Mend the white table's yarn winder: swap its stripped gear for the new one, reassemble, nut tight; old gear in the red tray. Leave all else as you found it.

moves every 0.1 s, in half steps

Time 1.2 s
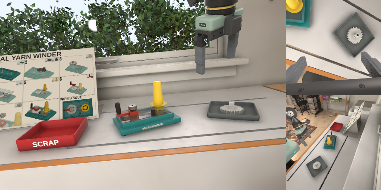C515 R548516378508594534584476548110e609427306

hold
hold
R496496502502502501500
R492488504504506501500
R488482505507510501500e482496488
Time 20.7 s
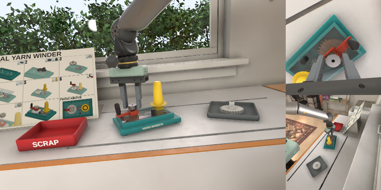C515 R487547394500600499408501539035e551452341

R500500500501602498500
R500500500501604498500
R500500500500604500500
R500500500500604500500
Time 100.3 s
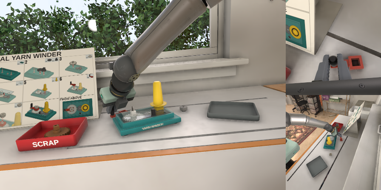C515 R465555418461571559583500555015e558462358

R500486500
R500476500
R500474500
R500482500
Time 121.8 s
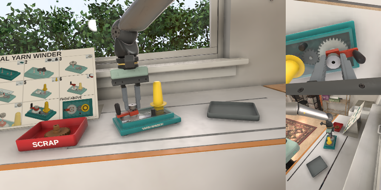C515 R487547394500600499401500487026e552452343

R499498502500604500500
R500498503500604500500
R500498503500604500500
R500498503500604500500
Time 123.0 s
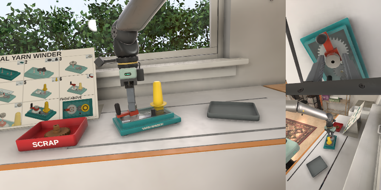C515 R487547395500600499495501600035e544452334

R501500498500416500500
R501500498500398500500
R500500500500396500500
R500500500500396500500
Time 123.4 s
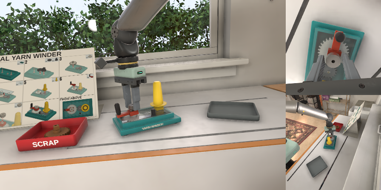C515 R487547394500600500431500572035e547452337

R500500500500396500500
R500500500500396500500
R500500500500396500500
R500500500500396500500e523504526
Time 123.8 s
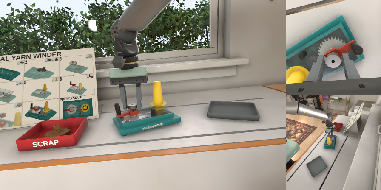C515 R487547394500600500400500510035e551452342

R500500500500396500500
R500502500500396500500
R500502500500396500500
R500500500500396500500
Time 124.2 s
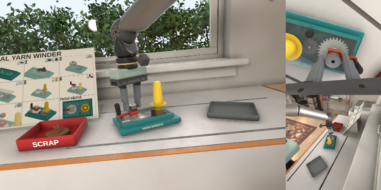C515 R487547394500600500431500428035e556453347

R500498500500396500500
R500500500500396500500
R502502501500396500500
R500502500500396500500
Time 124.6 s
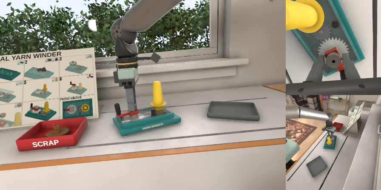C515 R487547394500600500504500400035e560455352

R500500500500396500500
R500498500500396500500
R500500500500396500500
R500500500500396500500
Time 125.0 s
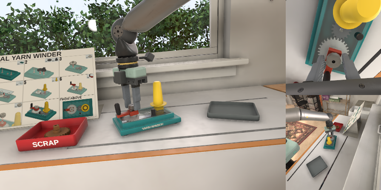C515 R487547394500600500575500434035e564457357

R500500500500396500500
R500502500500396500500
R500500500500396500500
R500500500500398500500
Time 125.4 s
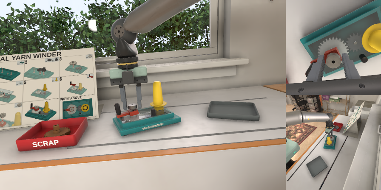C515 R487547394500600500600500499035e567461362

R500500500500398500500e518524528
R500502500500396500500
R500500500500402500500
R500500500500440500500
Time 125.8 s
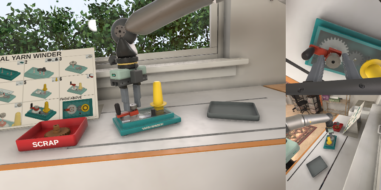C515 R487547394500600500565500576035e571465367

hold
hold
R498500499500500500465
hold
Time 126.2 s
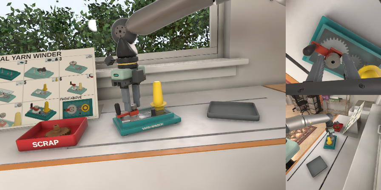C515 R487547395500600500558500581033e571466368

hold
hold
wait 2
R500500500500544500500
R500500500500590500500
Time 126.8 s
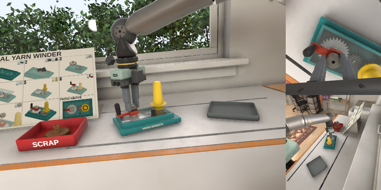C515 R487547394500600500569500573026e570465367

R500500500500604500500
R500500500500604500500
R500500500500604500500
R500500500500604500500
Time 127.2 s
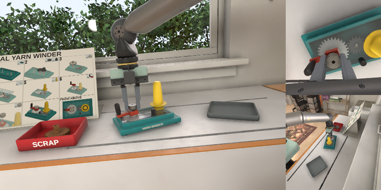C515 R487547394500600500600500501026e567461362

R500500500500604500500
R500498500500604500500
R500498500500604500500
R498498499500604500500
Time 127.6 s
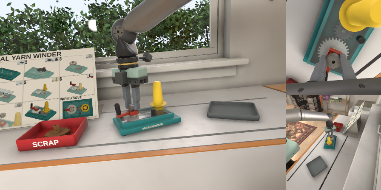C515 R487547394500600500570500428026e563457356

R498498499500604500500
R497498500500604500500
R499498502500604500500
R499498502502604501500
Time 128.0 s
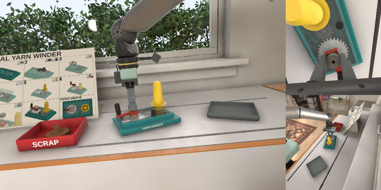C515 R488547394500600499497499400026e559455351

R499498502500604500500
R499498502500604500500
R499498502500604500500
R499498502500604500500
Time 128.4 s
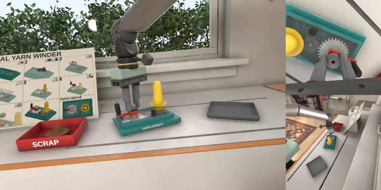C515 R487547394500600499426499433026e555453346

R499498502501604498500
R499498502500604500500
R499498502500604500500
R499498502500604500500e486498486
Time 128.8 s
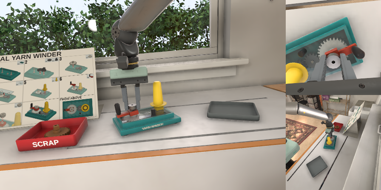C515 R487547394500600500400500507026e551452341

R499498502500604500500
R500498503500604500500
R500498503500604500500
R500498503500604500500
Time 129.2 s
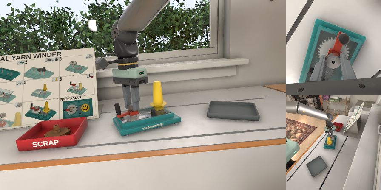C515 R487547394500600500436500577026e547452337

R500498500500604500500
R500496500500596500510
R500496500500560500509
hold
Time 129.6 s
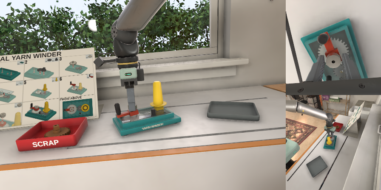C515 R487547394499600500496500600035e544452333

hold
R500502500498492499500
R500502500498456499500
R500502500500416500500
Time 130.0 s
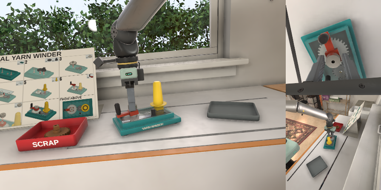C515 R487547394500600499483501598035e545452335

R502500501502398501500
R502500501500396500500
R500500500500396500500
R498500499500396500500
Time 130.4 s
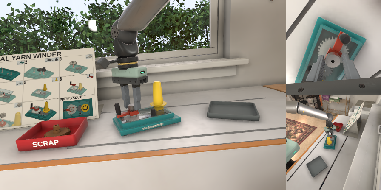C515 R487547395500600500424500565035e549452339

R501500498500396500500
R500500500500396500500
R500500500500396500500
R500500500500396500500
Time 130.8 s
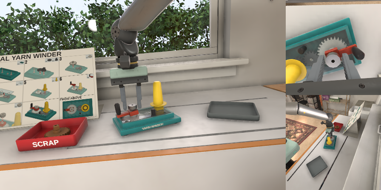C515 R487547394500600500401500490035e553452343

R502500501500396500500
R500500500500396500500
R500500500500396500500
R500500500500396500500
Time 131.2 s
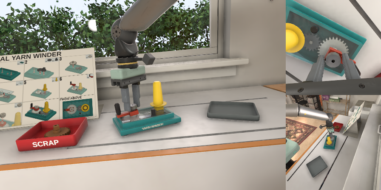C515 R487547394500600500447500415035e557453348

R500500500500396500500
R500500500500398500500
R500502500500396500500
R500502500500396500500
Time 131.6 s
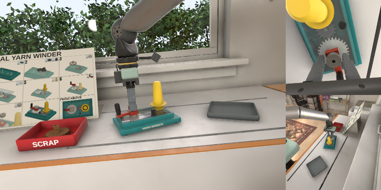C515 R487547394500600500524500403035e560455353

R500500500500396500500
R500500500500396500500e521516528
R500500500500396500500
R500500500500396500500
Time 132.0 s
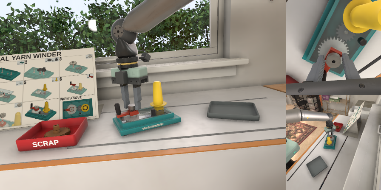C515 R487547395500600500587500450035e565458359

R498500499500396500500
R500500500500398500500
R500500500500398500500
R500500500500396500500
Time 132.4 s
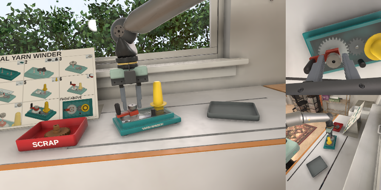C515 R487547394500600500596500528035e568462363

R500502500500396500500
R500502500500402500500
R501500498500440500500
hold
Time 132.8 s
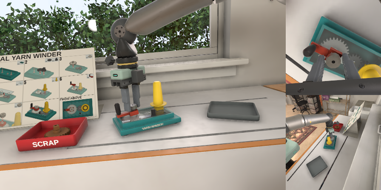C515 R487547394500600500559500581035e571465367

R500500500500498500500
R499502502499500502465
hold
R500500500
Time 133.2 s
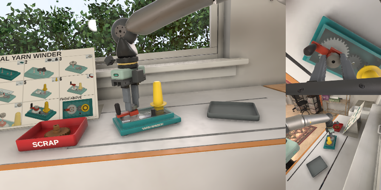C515 R487547394500600500558500582026e571466367

hold
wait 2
R500500500500546500500
R500500500500590500500
R500500500500602500500e488484483
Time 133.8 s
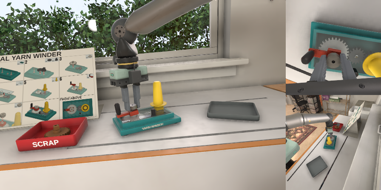C515 R487547394500600500587500549026e569463365

R500500500500604500500
R500500500500604500500
R500500500500604500500
R500500500500604500500
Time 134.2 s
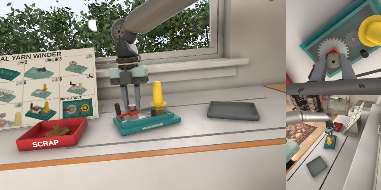C515 R487547394500600500596500471026e566460360

R500500500500604500500
R500500500500606500500
R500500500500604500500
R498500499500604500500
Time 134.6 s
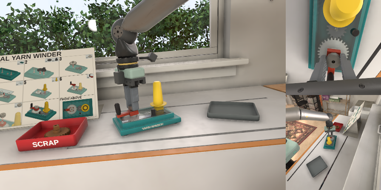C515 R487547394500600500545500411026e562456355

R497498500500604500500
R499498502500604500500
R499498502500604500500
R499498502500604500500
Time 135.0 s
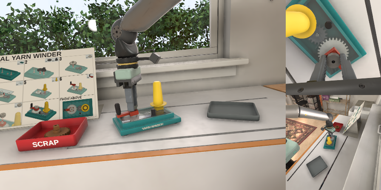C515 R488547394500600500467500406026e558454350

R499498502500604500500
R499498502500606500500
R499498502500606500500
R499498502502604501500
